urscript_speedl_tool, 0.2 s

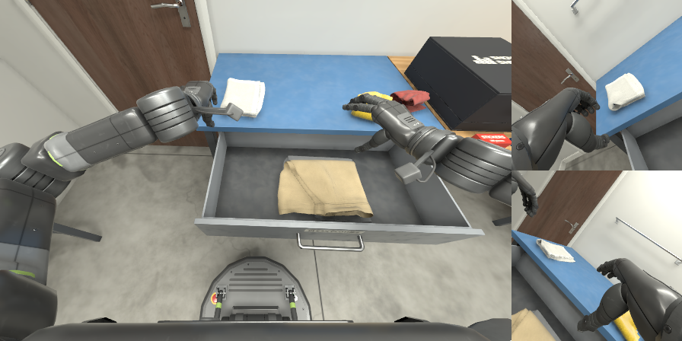R 258 315 337, -24 79 57, -31 -62 72, 96, tips 17 -12 123, 21 105 124, 4 106 125, -13 106 122, -28 104 102. L -125 317 403, 0 91 42, 0 42 -91, 52, tips 15 -14 124, 21 -80 125, 4 -80 125, -13 -81 122, -27 -83 109. Base. Head 0 48. Camera 598, 0 84 54, 100 0 0

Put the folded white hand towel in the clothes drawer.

speedl(in_tool([0.000, 0.000, 0.000, 0.00, 0.00, 0.00]), a=5) # right
rq_move(0) # right
set_thumb([0.000, 0.000, 0.000]) # right
set_index([0.000, 0.000, 0.000]) # right
set_middle([0.000, 0.000, 0.000]) # right
set_ring([0.000, 0.000, 0.000]) # right
set_little([0.000, 0.000, 0.000]) # right
speedl(in_tool([0.019, -0.022, 0.022, -0.05, 0.03, -0.01]), a=5) # left
rq_move(99) # left
set_thumb([0.000, 0.024, 0.000]) # left
set_index([0.000, -0.024, 0.000]) # left
set_middle([0.000, -0.025, 0.000]) # left
set_ring([0.000, -0.026, 0.000]) # left
set_little([0.000, -0.024, 0.000]) # left
set_base([0.000, 0.000, 0.00])
set_head([0.00, 0.00])
